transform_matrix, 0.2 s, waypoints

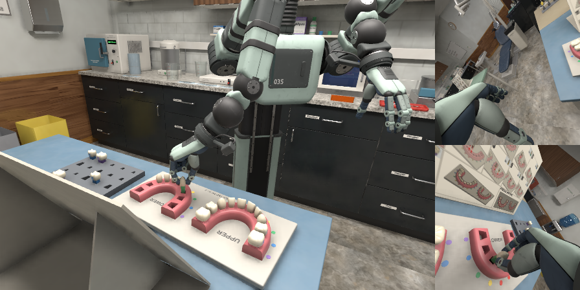R 390 -380 70, -2 -5 -100, -14 -99 6, 3, tips 13 28 104, 13 51 105, 5 38 53, -8 35 47. L 472 47 230, 0 0 -100, -100 0 0, 81, tips 13 10 103, 18 -89 104, 3 -89 105, -11 -90 102. Base. Camera 933 -408 395, -90 19 -39, 20 98 2
right matrix: 0.990 -0.138 -0.017 0.390 -0.139 -0.989 -0.055 -0.380 -0.009 0.057 -0.998 0.070; gripper: 0.003; thumb: 0.013 0.028 0.104; index: 0.013 0.051 0.105; middle: 0.005 0.038 0.053; ring: -0.008 0.035 0.047
left matrix: 0.000 -1.000 -0.002 0.472 -1.000 0.000 0.000 0.047 0.000 0.002 -1.000 0.230; gripper: 0.081; thumb: 0.013 0.010 0.103; index: 0.018 -0.089 0.104; middle: 0.003 -0.089 0.105; ring: -0.011 -0.090 0.102
base: 0.000 0.000 0.000

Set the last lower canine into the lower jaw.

right matrix: 0.990 -0.138 -0.016 0.389 -0.139 -0.989 -0.054 -0.380 -0.009 0.056 -0.998 0.059; gripper: 0.000; thumb: 0.015 0.041 0.099; index: 0.015 0.039 0.100; ring: -0.008 0.035 0.048
left matrix: 0.000 -1.000 -0.003 0.472 -1.000 0.000 0.001 0.046 -0.001 0.003 -1.000 0.230
